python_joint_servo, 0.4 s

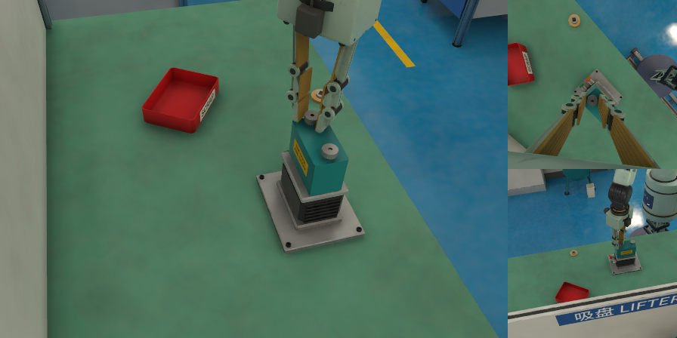R joints -36 34 113 0 33 -78, 592 403 201, 0 -1 -100, -91 -41 0, 32. Torso joints 166. Base. Camera 102 818 732, 58 -36 -73, -50 -87 3
arm.servo_j([-0.623, 0.590, 1.975, -0.006, 0.581, -1.367])
arm.gripper.move(0.032)
torso.move(0.166)
base.move(0.000, 0.000, 0.000)

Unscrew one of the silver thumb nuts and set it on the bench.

arm.servo_j([-0.622, 0.589, 1.975, 0.000, 0.582, -0.727])
